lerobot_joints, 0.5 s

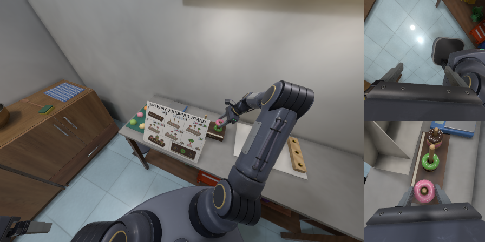R joints 25 33 -16 84 25 62 61, 478 -402 922, 19 46 -87, 92 -38 0, 55. L joints -13 -43 -27 121 -38 94 -12, 141 401 1086, 0 0 -100, 0 -100 0, 110. Torso joints 519. Base. Camera 46 -21 1530, 63 -17 -75, -26 -96 0
{"right_j1.pos": 25.3, "right_j2.pos": 33.4, "right_j3.pos": -15.7, "right_j4.pos": 83.7, "right_j5.pos": 24.7, "right_j6.pos": 62.3, "right_j7.pos": 61.2, "right_grip.pos": 50, "left_j1.pos": -13.0, "left_j2.pos": -42.7, "left_j3.pos": -26.7, "left_j4.pos": 120.8, "left_j5.pos": -37.8, "left_j6.pos": 94.4, "left_j7.pos": -12.2, "left_grip.pos": 100, "t1.pos": 518.9, "forward.pos": 0.0, "left.pos": 0.0, "turn_left.pos": 0.0}

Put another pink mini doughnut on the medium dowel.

{"right_j1.pos": 27.2, "right_j2.pos": 36.9, "right_j3.pos": -14.8, "right_j4.pos": 84.7, "right_j5.pos": 26.4, "right_j6.pos": 58.1, "right_j7.pos": 57.7, "right_grip.pos": 67, "left_j1.pos": -13.0, "left_j2.pos": -42.7, "left_j3.pos": -26.7, "left_j4.pos": 120.8, "left_j5.pos": -37.8, "left_j6.pos": 94.4, "left_j7.pos": -12.2, "left_grip.pos": 100, "t1.pos": 518.9, "forward.pos": 0.0, "left.pos": 0.1, "turn_left.pos": 0.0}
